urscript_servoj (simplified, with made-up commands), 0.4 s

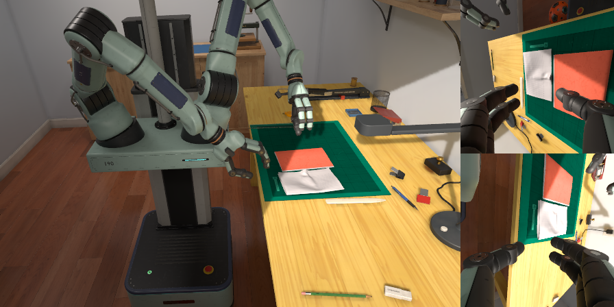R joints -38 57 24 121 13 -10 -52, 251 343 865, -10 66 -74, -4 74 67, 48, tips 0 -36 177, 15 35 178, -15 34 178. L joints 17 -31 -93 137 11 45 -143, 49 538 907, 64 6 -77, -76 -8 -64, 69, tips 0 47 177, 15 -45 178, -15 -45 178. Torso joints 476. Camera 1193 258 1499, -85 0 -52, 2 100 -4
right: servoj([-0.6585, 1.0004, 0.4204, 2.1108, 0.2230, -0.1783, -0.9061])
right: rq_move(175)
right: set_thumb([0.000, -0.036, 0.177])
right: set_index([0.015, 0.035, 0.178])
right: set_middle([-0.015, 0.034, 0.178])
left: servoj([0.2975, -0.5461, -1.6230, 2.3882, 0.1917, 0.7938, -2.4943])
left: rq_move(139)
left: set_thumb([0.000, 0.047, 0.177])
left: set_index([0.015, -0.045, 0.178])
left: set_middle([-0.015, -0.045, 0.178])
set_torso([0.476])

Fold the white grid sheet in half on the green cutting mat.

halt
